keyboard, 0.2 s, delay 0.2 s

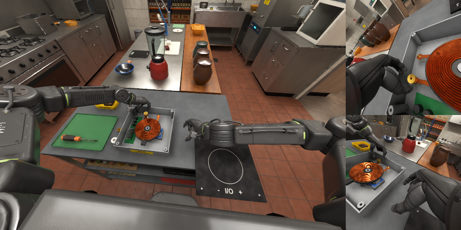R 60 470 269, -43 90 -2, -6 -1 100, 40, tips 12 3 105, 13 75 105, 5 36 62, -8 34 55, -17 33 50. L -174 536 461, -3 100 0, -78 -2 -63, 37, tips 13 -15 104, 20 -64 106, 6 -64 105, -8 -34 55, -18 -33 50. Base. Head 6 52. Camera 623, 0 78 62, 100 0 0

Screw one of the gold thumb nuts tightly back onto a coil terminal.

R> x1 L> q19
